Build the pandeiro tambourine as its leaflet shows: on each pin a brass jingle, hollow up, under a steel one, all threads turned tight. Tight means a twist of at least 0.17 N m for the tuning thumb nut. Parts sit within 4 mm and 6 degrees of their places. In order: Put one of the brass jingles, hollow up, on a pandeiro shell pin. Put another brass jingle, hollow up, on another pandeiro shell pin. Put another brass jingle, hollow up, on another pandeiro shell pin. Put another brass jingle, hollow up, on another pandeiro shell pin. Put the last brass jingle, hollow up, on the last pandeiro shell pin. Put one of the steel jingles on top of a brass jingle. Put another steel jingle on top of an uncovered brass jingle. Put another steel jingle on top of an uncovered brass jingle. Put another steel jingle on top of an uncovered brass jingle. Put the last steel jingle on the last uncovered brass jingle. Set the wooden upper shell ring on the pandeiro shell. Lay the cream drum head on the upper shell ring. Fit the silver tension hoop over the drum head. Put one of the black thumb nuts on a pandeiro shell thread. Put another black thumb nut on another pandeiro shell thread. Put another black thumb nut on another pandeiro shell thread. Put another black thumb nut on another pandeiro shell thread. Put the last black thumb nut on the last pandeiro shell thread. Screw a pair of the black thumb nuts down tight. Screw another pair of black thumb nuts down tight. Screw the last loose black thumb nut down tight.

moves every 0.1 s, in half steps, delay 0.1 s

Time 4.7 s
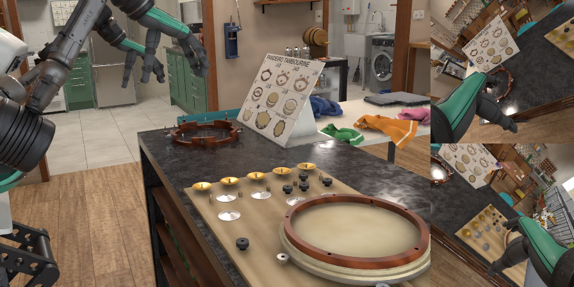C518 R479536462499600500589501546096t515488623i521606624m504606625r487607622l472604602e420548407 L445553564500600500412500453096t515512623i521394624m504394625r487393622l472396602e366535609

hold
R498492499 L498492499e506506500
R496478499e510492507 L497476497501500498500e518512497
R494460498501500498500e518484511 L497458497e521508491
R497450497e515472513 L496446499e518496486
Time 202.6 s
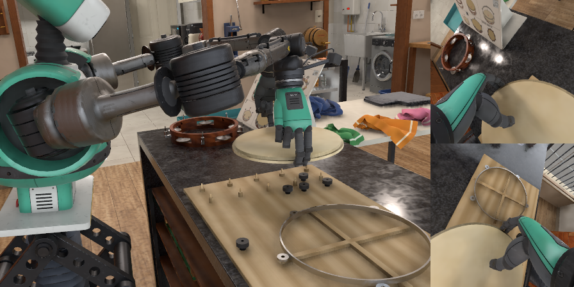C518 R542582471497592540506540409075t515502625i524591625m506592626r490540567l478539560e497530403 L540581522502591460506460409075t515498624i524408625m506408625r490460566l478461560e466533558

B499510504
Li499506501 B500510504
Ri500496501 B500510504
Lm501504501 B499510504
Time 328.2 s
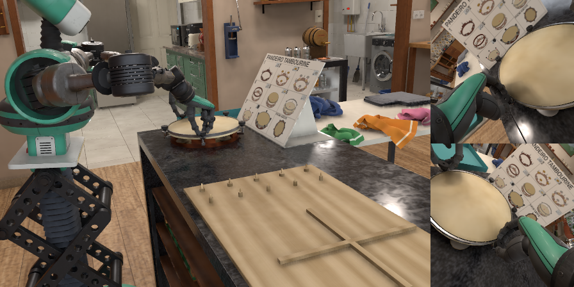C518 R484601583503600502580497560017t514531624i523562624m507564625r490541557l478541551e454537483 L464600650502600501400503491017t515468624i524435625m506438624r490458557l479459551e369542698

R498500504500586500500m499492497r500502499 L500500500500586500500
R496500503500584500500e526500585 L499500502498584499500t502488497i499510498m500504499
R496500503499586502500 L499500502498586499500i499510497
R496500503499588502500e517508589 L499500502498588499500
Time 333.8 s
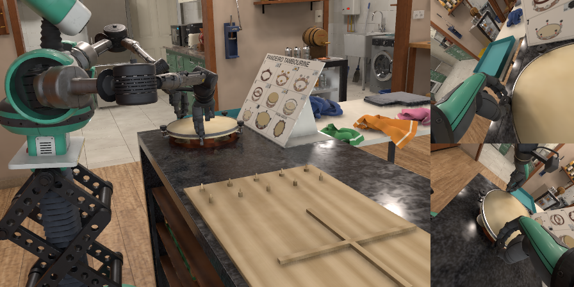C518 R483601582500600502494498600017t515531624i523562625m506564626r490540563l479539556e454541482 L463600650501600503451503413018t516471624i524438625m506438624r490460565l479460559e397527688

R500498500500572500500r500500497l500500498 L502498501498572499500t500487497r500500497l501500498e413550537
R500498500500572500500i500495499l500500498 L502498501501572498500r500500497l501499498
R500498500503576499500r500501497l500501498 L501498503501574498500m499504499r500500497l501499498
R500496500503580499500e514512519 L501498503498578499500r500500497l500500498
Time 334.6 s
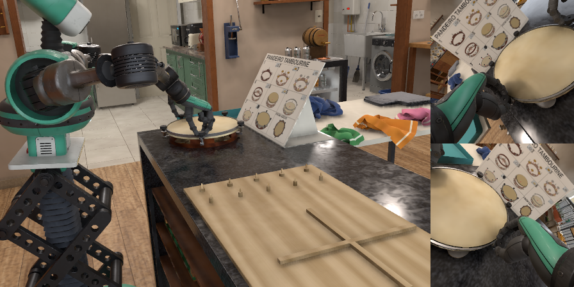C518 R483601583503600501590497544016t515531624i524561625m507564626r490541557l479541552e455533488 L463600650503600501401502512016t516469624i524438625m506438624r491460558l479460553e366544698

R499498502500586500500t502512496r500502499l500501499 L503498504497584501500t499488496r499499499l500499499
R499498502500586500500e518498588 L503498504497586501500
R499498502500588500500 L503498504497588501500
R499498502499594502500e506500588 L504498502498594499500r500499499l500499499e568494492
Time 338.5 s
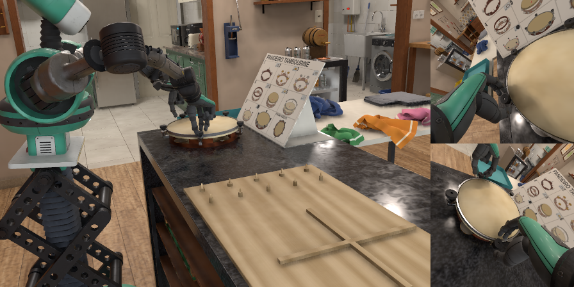C518 R483600583502600503535497594035t515522624i523571626m506572625r490540566l479539559e450523483 L463599650504600501420504440035t515478624i524428626m506428625r490460566l479461559e381540696

R500502496499430502500e516600491 L500500500503428504500
R501500498500422500500 L500500500503422504500
R502502496499410502500 L498502499501410503500e587490454
R499500502502398501500 L497502501501400503500
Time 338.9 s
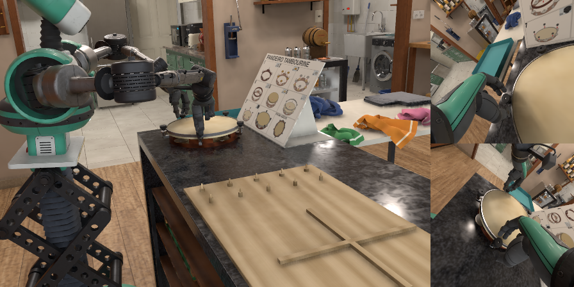C518 R483600582500600503481498598035t515522624i523571626m506572625r490540566l479539559e454541482 L463599649502600503465503407035t515478624i524428626m506428625r490460566l479461559e398535690

R498500504502394501500 L497502501501394503500
R499500502500410500500e525512582 L497500501501410503500e554436439
R497500501497450501500 L497498501501450503500
hold
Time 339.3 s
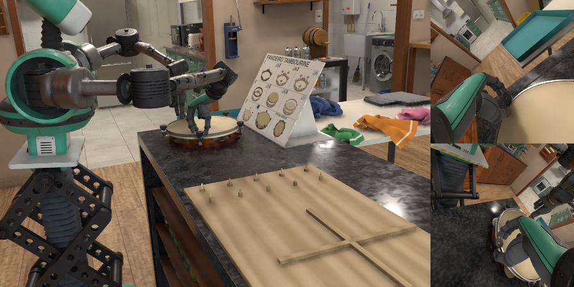C518 R483600583497600503423496564035t515522624i523571626m506572625r490540566l479539559e460547498 L463599650500600503531503405035t515478624i524428626m506428625r490460566l479461559e412531680

R496498498498498499500
L498500499
hold
R502500501
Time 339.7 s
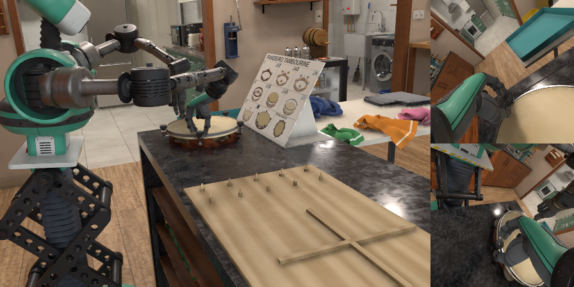C518 R483600582497600502421497562035t515522624i523571626m506572625r490540566l479539559e461547500 L462599649499600503533503406035t515478624i524428626m506428625r490460566l479461559e413527678

Rt500501500i500498500m500498500 Lt500498500i500503500m500502500
R499504502t500506500i500492500m500493500 L503500499t500493500i500509500m500507500
R496508503t500511500i500489500m500489500 L508504502t500491500i500509500m500508500
Rt500504499i500498499m500498499r500500499 L508504502t500495499i499503499m500503499r500500499
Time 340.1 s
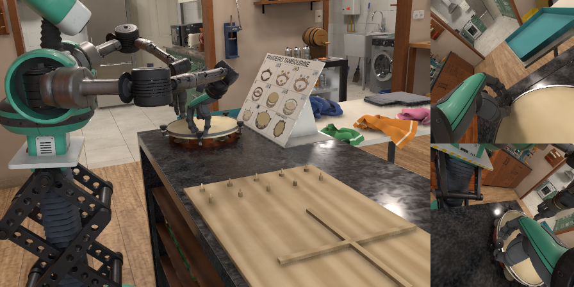C518 R483600582497600502422497562027t515525624i524567626m506568625r490540566l479539559e461547500 L463599649499600503533503406026t515474624i524433626m506432625r490460566l479461559e413527678

R500502500500504500500t500499501i500498500m500499500r500499500 L504502500500502500500t500492498i499503498m500503498r500500497l500500498
R500500500500516500500t500501500i500498500m500498500 L500500500500516500500t501492497i499503498
R500500500500532500500t501507499i500493499m500494499r500500499l500500499 L500500500500532500500t501498500i500502500m500501500r500500497l501500497
R501498498500560500500t501513497i499492498m500492498r500500497l500500497 L499498502500560500500t501497500i500503500m500501500r500500497e472490519
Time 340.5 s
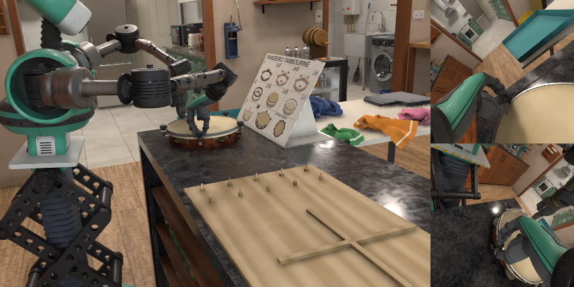C518 R483601583497600502427497568020t515528624i524563626m506564626r490540566l479539559e461548499 L464600650499600503525503403019t515470623i523435625m506436624r490460563l479461557e413527678

R503500499500588500500t501513496i499492497m500493497l501500497e474480424 L499498502500586500500t500495499i500504499m500501500r500500497l501499498
R503498499501600498500t502513496i498491497m500492497r500500497 L498500499500600500500t500493498m500502499r500500497l500500498
R503498499501602498500r500500497l501501498e469454440 L498500499500602500500t500491498i499504499m500503499r500500497l500500498
R502498501503592499500t502512497r500500497l500500498e474440460 L500498500500592500500t500490497i499505499l500500498e415532551
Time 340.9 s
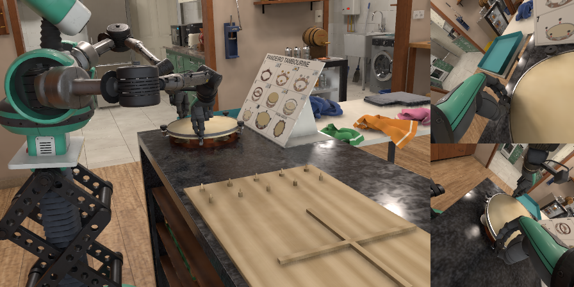C518 R483601583500600502482498598016t515531624i524561625m506563625r490540563l479539556e456544485 L464600650501600503463503407018t516469624i524436625m506436624r491460560l479461555e403526685

R500498500503580499500r500500497l500500498 L500498500499578497500i499506499m500504499r500499498l500499498
R500498500501572498500r500500497l500500498 L500500500499572497500t499490497l500499498e414552540
R500498500500572500500e498484499 L500498500498572499500t499489497i499508498m500505499r499499498
R500498500502574501500r500501498l500501498 L502498501498574499500r499499499l500499499
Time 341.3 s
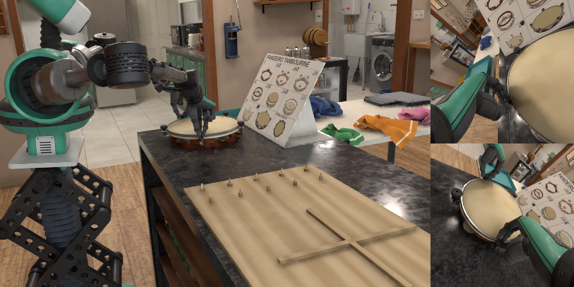C518 R483601583502600502539497592016t515530624i524561625m506562625r491540559l479539553e452532480 L464600650502600502417503444017t516469623i523436625m506437624r491459558l479460552e386534694

R500498500503576499500 L500498500498574499500m499506498
R502498501501582498500 L500498500500578500500
R501498503500586500500i499493498r499501499l500501499e526492556 L499500502500584500500t500488497r500498499l500499499
R501498503500586500500 L501500503498586499500
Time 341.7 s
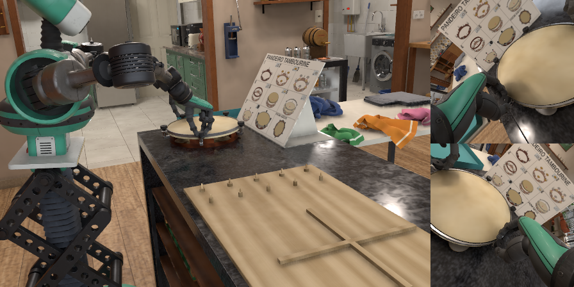C518 R483601583503600502583497555016t514530624i524561625m506562625r491541558l479540552e454533484 L464600650502600501400502498017t515469624i523437625m506438624r490459557l478459551e370542698

R500498504500584500500 L501500503498584499500
R500498504500584500500t503514496r500501499l500501499e524496584 L501500503498582499500
R498498504500586500500 L501500503497582501500
R498498504499586502500 L501500503497586501500
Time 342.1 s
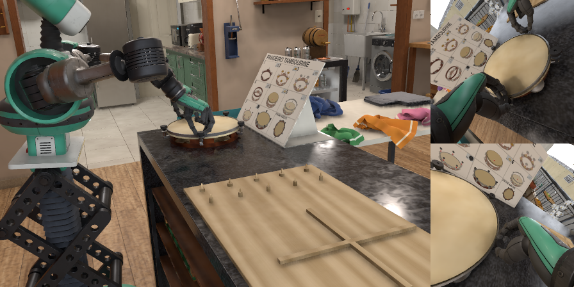C518 R483601583504600501600496496016t514530624i524560625m506562625r490542556l478542551e459531499 L464600650503600499418503557017t515469624i523437625m505438624r490457556l478458551e367544698

R498498504499592502500e511508588 L502500501497592501500
R498500504499600502500e501486598 L503500499499598502500
R498500504499604502500e494486595 L503500499499604502500e595492481
R498500504498604504500e490492584 L503500499499606502500
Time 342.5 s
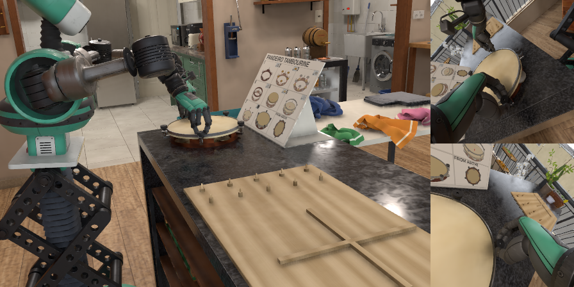C518 R484601583504600498573496432016t514530624i524560625m506562625r490542556l478542551e461532517 L464600651501600498473502596017t515469624i523437625m505438624r490457556l478458551e379540696

R498500504498582504500e488490567 L502500496498584504500
R498498504499542502500 L502498496499542502500
R496498503t504513496r500501500 L499498497
hold
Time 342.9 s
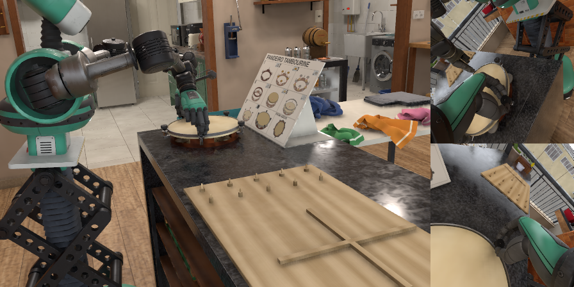C518 R484601583502600496534496406016t514531624i524561625m506563625r490542556l478542551e459529530 L465600651500600497520503598017t516470624i523437625m506439624r490457556l478458551e394540692

Lt498487496i500506498
R496498503t501506499i499496499m500496499 Lt499493498i500503499m500502499
R496494503t499500500i500499500m500499500r500499500 L499494497t501500500i499500500m500501500
R496494503501492503500t499499500i500501500m500501500 L499494497499490502500t501501500i499499500m500499500
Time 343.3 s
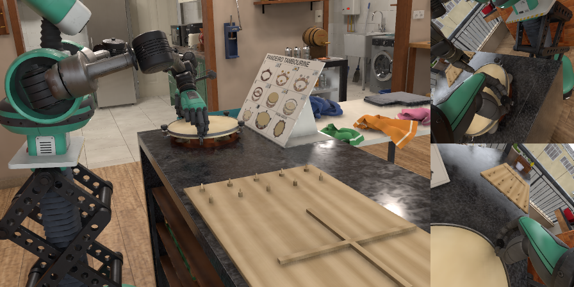C518 R484601583502600496534496406017t515530624i525562626m506563626r490543556l478542551e459530530 L465600651500600497520503598018t515470624i524437625m506438624r490457556l478458551e394540692

R497494501501476503500t500498500i500501500m500501500 L499494497499474502500t500501500i500498500m500498500
R497496501500448500500t500498500i500501499m500502499 L496496498500450500500t500501500i500497500m500497500
R496496498500420500500t500497500i500502499m500502499 L496498500501420498500t500501499i500496500m500497500
R496498498500402500500t500493500i499509500m500507499r500500503l500498503e497470435 L496500500500402500500t500505499i500494500m500493500r500501504l500502503
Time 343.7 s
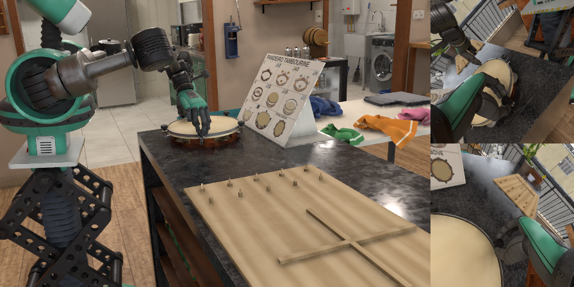C518 R484600584502600497559496419021t515528624i525564625m506566626r490542556l478542551e459528527 L465599650500600497493503600023t515474625i523434625m506436624r490457556l478458551e389540694

R496498498498398499500t500494500i499508500r500499503l500499503 L495498497500398500500t500505500m500493501
R499500497498404499500m500504500r500499507l501498506e492478420 L497498496500402500500i501496500m501495501r500502507l501502506
R501498498500410500500l501499503 L499498497499408497500r500500504l501500504
R500500496500414500500e486494414 L499500497501414498500m501499500r500499503l501500502
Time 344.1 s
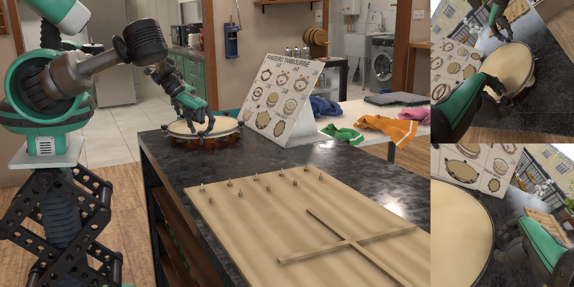C518 R483600584503600499598496480035t515522624i524572625m506572625r490540562l478540555e458522512 L464599650501600498428502569034t515478624i524429625m506429625r490459562l478460555e371543698

R500500496500416500500r500500502l500500502 L499500497500416500500m500499500r500500502l500500502
R502500496500418500500r500500502e481508419 L499498497500416500500
R502500496500416500500r500500502 L499498497501416498500
R502500496500414500500l500500502e477508437 L501500498503414499500r500501501l500500501
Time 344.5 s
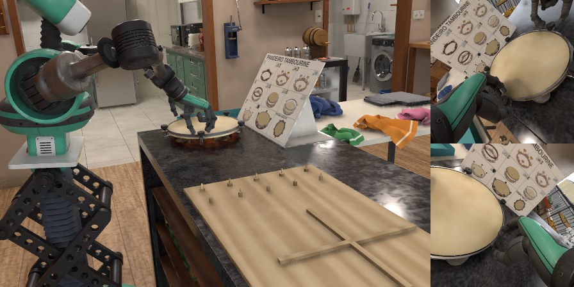C518 R483600583503600500591497541035t515522624i524572625m506572625r490540565l478540558e455522494 L464599650502600499401503513036t515479624i524428625m506428625r490459564l478460558e366545698

R502502496501414503500e478492458 L500500500503414499500e562474495
R501500498501424503500 L502498501503422499500r500501501l501500501
R503498499502434501500 L501500503502432501500
R503500499502438501500e503536481 L499502502502436501500r500500501
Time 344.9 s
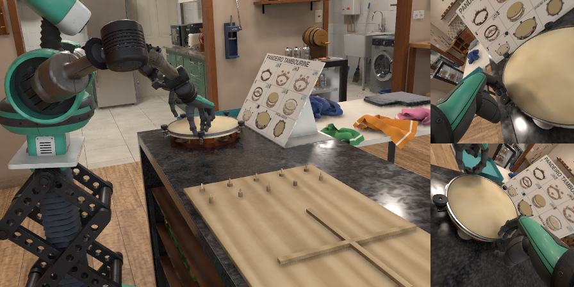C518 R482600583502600502551498586035t515522624i524572625m506572625r490540566l478540559e451522485 L464599650503600501411503455036t515479624i524428625m506428625r490460565l479461559e376541697

R503500499502438501500e512572479 L500500500502434501500
R502500496500432500500e517598486 L501500498502430501500
R502502496501428503500e518594501 L500500500501428503500e583480466
R501500498501418503500 L500500500503418504500
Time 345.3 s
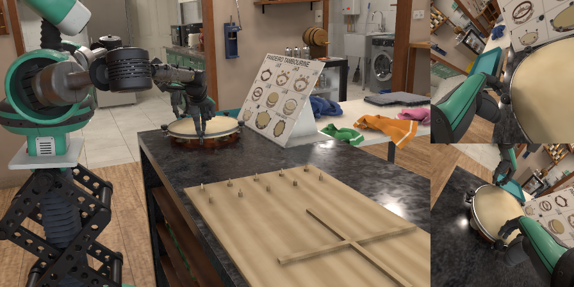C518 R483600583501600503505497600035t515522624i524572625m506572625r490540566l478540559e453535481 L464599650503600502443503418036t515479624i524428625m506428625r490460566l479460559e392537693

R500500500500404500500 L499500502501404503500e585480449
R497502501500396500500 L498502499501396503500e582460438
R497500501500394500500 L499500502503396504500e567444436
R499500502500424500500 L500496500503426504500
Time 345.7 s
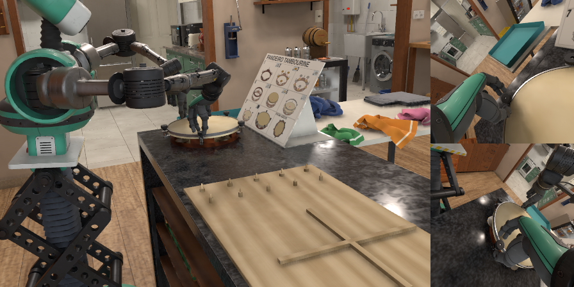C518 R483600583498600503439497579035t515522624i524572625m506572625r490540566l478540559e458546491 L464600649501600503510503401036t515479624i524428625m506428625r490460566l479460559e408531683

R499500502499468502500 L498496499501468503500e519486478
L496498500499492502500
R496498500498500499500
L500498500
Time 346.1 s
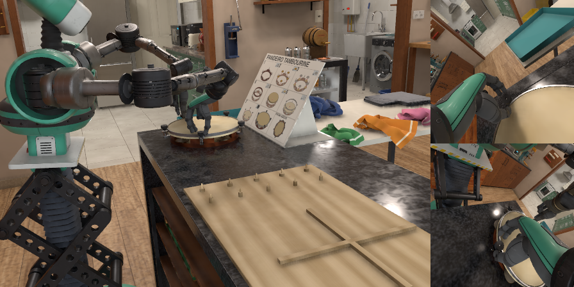C518 R483600583497600503422496562035t515522624i524572625m506572625r490540566l478540559e461548500 L464599649499600503534503406036t515479624i524428625m506428625r490460566l479460559e414526677

Ri500499500m500499500 Lt500499500m500501500
R503504499t500506500i500494500m500493500 L502504501t500493500i500506500m500506500
R505506498t500511500i500488500m500489500 L501506503t500488500i500511500m500511500
Rt501504500i500499500m500499500 L498504504t500498500i500501500m500501500
